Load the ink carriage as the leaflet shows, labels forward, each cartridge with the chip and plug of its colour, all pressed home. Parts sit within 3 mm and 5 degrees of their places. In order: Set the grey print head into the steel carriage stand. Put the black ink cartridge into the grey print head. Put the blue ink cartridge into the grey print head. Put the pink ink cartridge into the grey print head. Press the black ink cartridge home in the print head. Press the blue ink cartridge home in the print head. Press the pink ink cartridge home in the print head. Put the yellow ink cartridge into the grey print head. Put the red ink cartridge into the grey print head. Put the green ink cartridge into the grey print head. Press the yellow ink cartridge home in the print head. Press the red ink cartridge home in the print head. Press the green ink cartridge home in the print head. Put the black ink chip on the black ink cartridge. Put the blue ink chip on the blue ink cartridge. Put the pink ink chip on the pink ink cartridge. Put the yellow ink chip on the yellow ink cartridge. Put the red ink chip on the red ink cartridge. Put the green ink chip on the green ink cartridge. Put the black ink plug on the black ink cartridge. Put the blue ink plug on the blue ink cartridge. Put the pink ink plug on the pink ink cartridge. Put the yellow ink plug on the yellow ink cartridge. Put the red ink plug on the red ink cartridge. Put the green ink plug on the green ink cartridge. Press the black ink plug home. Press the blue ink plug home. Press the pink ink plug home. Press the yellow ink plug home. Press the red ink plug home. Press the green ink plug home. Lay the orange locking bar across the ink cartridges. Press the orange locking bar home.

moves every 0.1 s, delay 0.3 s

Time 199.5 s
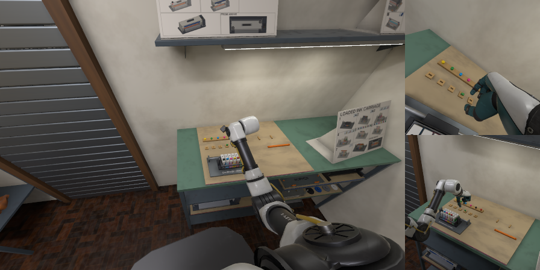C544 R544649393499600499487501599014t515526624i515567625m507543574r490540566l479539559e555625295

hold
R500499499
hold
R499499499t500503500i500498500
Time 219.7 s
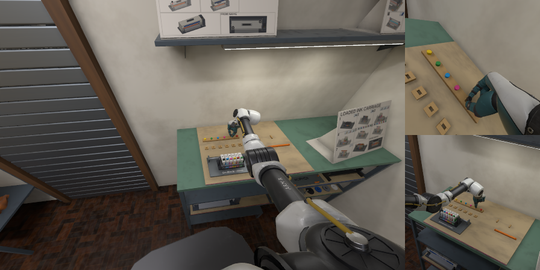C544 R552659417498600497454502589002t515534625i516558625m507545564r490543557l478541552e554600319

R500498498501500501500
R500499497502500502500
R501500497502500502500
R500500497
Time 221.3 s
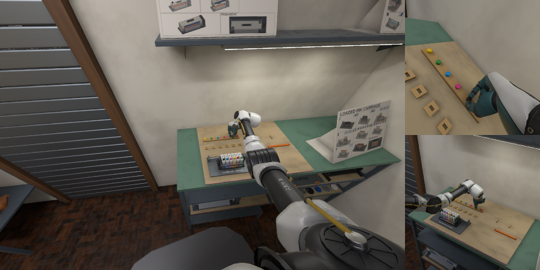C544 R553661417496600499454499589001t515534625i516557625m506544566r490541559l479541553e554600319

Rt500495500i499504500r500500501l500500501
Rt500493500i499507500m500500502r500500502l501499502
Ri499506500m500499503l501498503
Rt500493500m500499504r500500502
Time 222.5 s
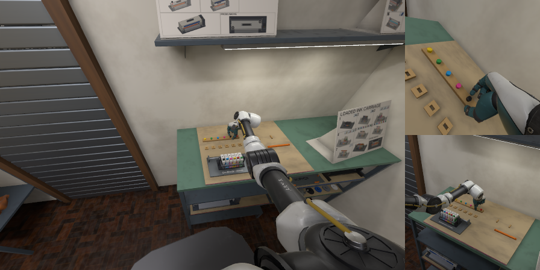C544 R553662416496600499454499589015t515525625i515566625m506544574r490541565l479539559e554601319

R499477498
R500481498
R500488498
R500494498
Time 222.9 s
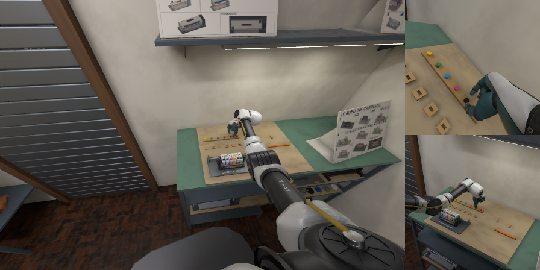C544 R552656416496600499454499589012t515528624i515566625m506544574r490540566l478539560e555602317

hold
hold
hold
hold
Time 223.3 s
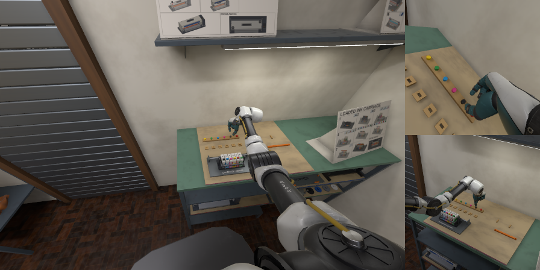C544 R553653416496600499454499589012t515528625i515566625m506544574r490540566l478539560e556603317

R499497498
hold
R499497497
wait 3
R500502499502500499500t500501500
R501506500504500499500t501514496i502487496m500500499r500500499l500500499
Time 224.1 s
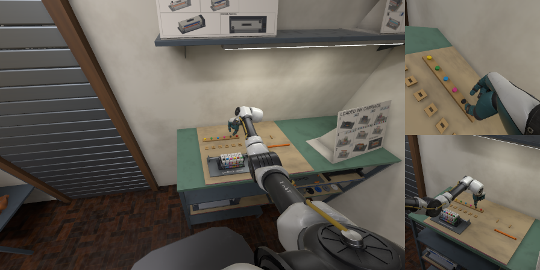C544 R553653416496600499454499589012t515528625i515566625m506544574r490540566l478539560e556603317

R501507499504500499500t500504500i500496500m500499500r500501500l501500500
R501503499503500499500t501516495i502486495m500500499r500500499l501500499
R500500498t500496502i499504502m500500501r500500501l500500501
Rt501512496i502489496m500500499r500500499l500500499
Rt500493502i499508503m500500501r500500501l500500501
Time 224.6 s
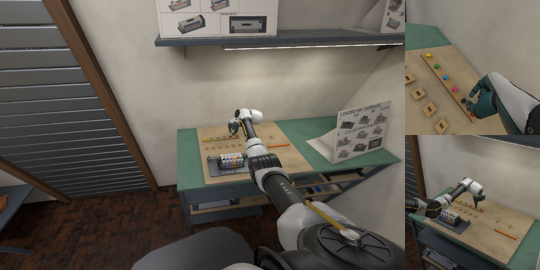C544 R553656416497600503454496588001t515535623i516559624m506543574r490540566l479539559e557605315

R499498499t499493502i499506502
hold
hold
R497505497t500497500i499503500
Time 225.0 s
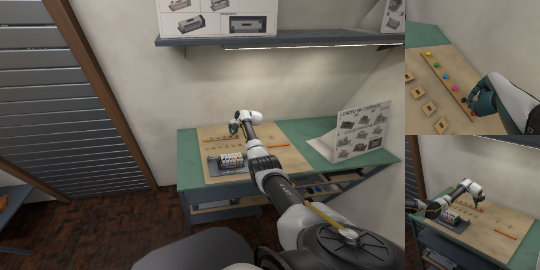C544 R553656416498600504453495588000t516541622i517554623m506543573r490540565l479539559e557606315

R495512496
R495513496t500498500
R498506498i500501500
R499501499
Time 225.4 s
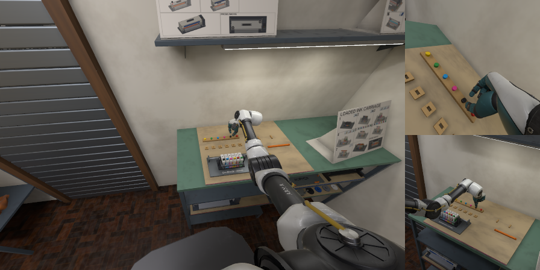C544 R553658416498600504453495588007t515531625i515562625m506544575r490540566l479539560e556606315

R499499499500501500500
hold
hold
Rt500505500i500496500
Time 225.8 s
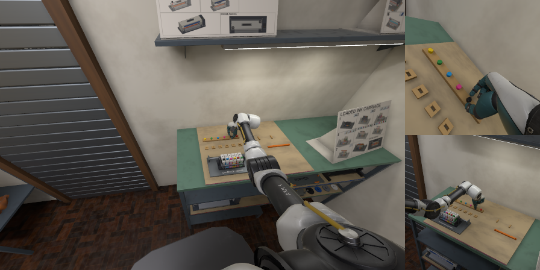C544 R552661416498600504453496588008t515530625i515563625m506544575r490540566l479539560e555606315

hold
Rt500502499i500499500
Rt501506498i501497499m500500499r500500499l500500499
Rt501510497i501494498m500500497r500500497l500500497
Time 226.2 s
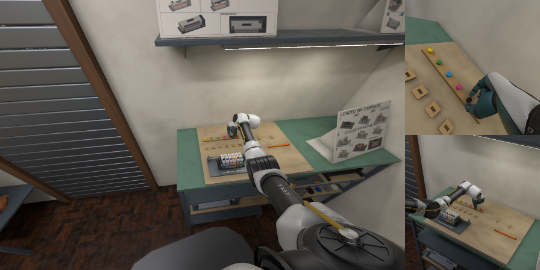C544 R552661416498600504454496589007t515530625i515562625m506544574r490540566l479539560e555606315

Rt501513496i501492497l501500497
Rm500500497r500500497
Rm500500497r500500497l501501497
R499496499m500500497r500500497
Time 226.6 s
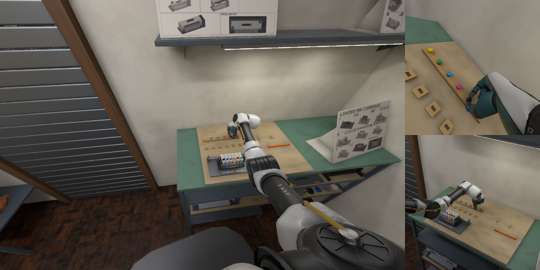C544 R552661416498600504454496589004t515531625i516557624m507544573r490540564l479539558e555606315

R499493499m500500497r500500497l500500498
R499486499m500500497r500500497l500500498
R499470498t501505499i501495499m500500497l500500498
R498454495500499500500t501502500i501498500m500500497r500501498l500501498
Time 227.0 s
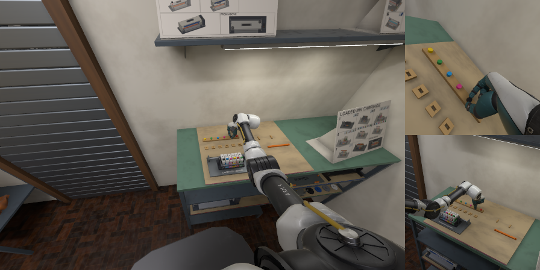C544 R552660416498600504454496589001t515534624i516558624m507544569r490540560l479540555e555606315

R494449484500497500500i501497499
R489455470500495500500t501505499i501495498r499502500l500501500
R483472456500492500500t501506499i501493498r499502499l500501500
R479486446499490500500t501508498i501492498m500501499l500501499
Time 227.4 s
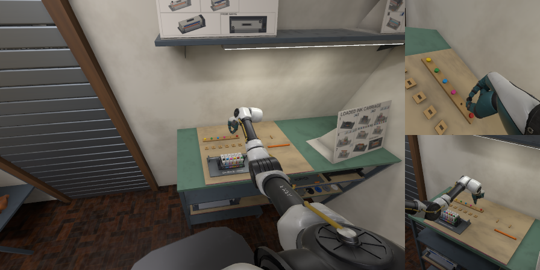C544 R551648415498600504453495588002t515534624i516559625m507544565r490541558l479540552e557607314

R475497437499489500500t501509497i501492497m500501498r500501498
R473499431499488500500i501492497
R473500431499488501500t501510497i501490497
R473499435498488501500
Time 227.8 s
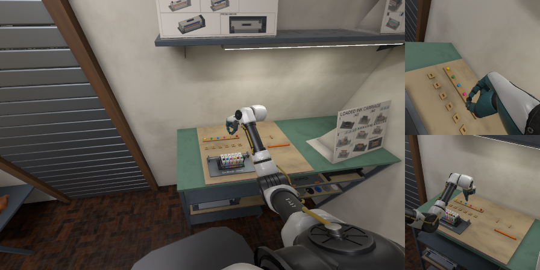C544 R543638394498600505442495581002t515534624i517558625m507545564r490543557l478541552e567619299

R478500447498490500500
R484501461499493500500
R490505477499496501500
R495509491499498501500t501509498i501491497
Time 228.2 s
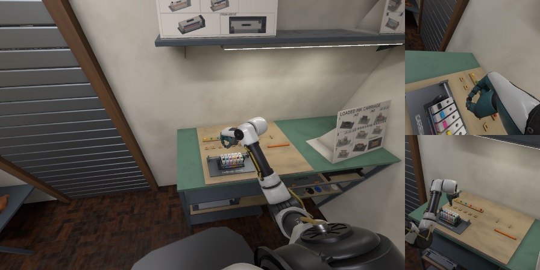C544 R533638369498600504430495572002t515535624i516558625m507545563r490543556l478541551e573627284

R498508499t501508498i501492497
R499504500t501504499i501496498
Ri501497499m500500502r500500501l500500501
R499499499t501504499m500499503r500499502l501499502
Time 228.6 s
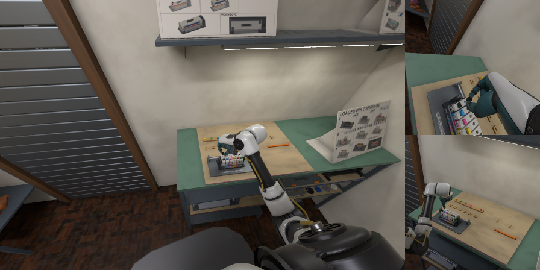C544 R531641363497600503428495569002t515534624i516558625m507545563r490543556l478541551e573629279

Ri500496499
Rr500500502
hold
hold
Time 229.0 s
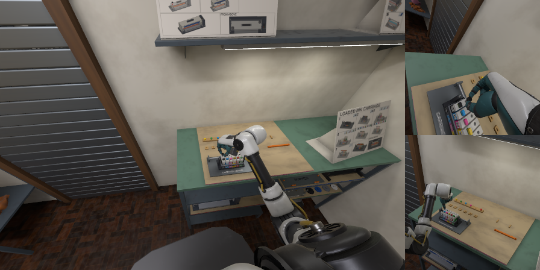C544 R531641363497600503428495569002t515534624i516558625m507544565r490542558l479541553e573629279

hold
R499499500
hold
R499499500
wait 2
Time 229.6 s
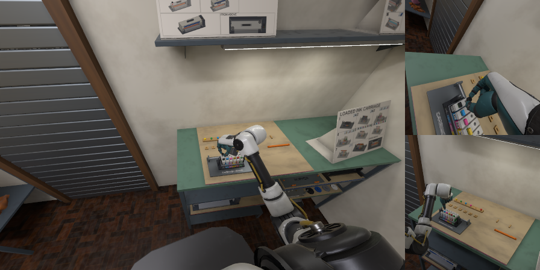C544 R531642363497600503428495569002t515534624i516558625m507544566r490542559l479541553e573629279

R500500499
R500502499
R500503499
R499503499
R499502499
R499501499
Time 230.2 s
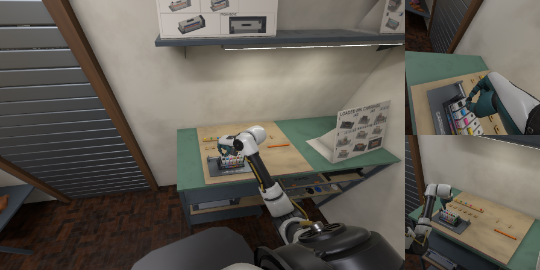C544 R531643363497600503428495569002t515534624i516558625m507544566r490542559l479541553e573629278

R499501499500499499500
hold
R499500500500500500500t500505499i501494498m500500501
Rt500506499i501493498m499500500r500500499
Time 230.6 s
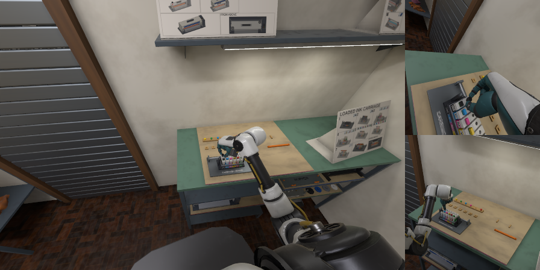C544 R531643363497600503427496569002t515534624i516558625m507544566r490542559l479541553e573629278

Rt500507498i501492497m500501499r500500498l500501499
Rt501510497i502490496m500501498
Rt502516495i503485494r500501498l500501499
Rm500500498l500500499
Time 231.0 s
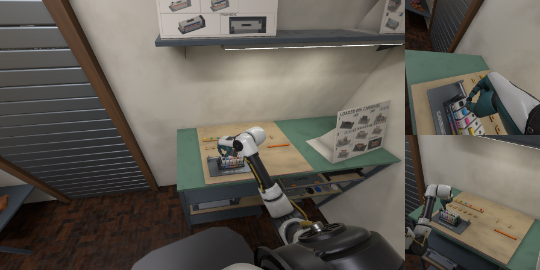C544 R531644363497600503427496569002t515534625i516557624m506544566r490542558l479541553e573629278

R499501499l500500499
R499503500
R499505500
R499506500
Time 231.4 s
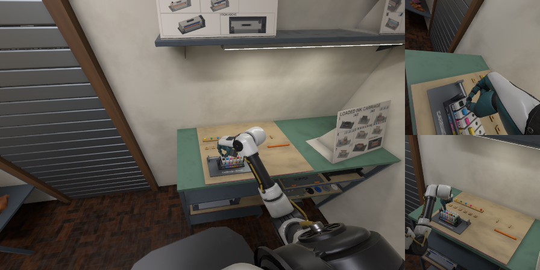C544 R531644363497600503427496569001t515534624i517557624m507545563r490543557l478541551e573629278

R499507499
R499507500
hold
hold
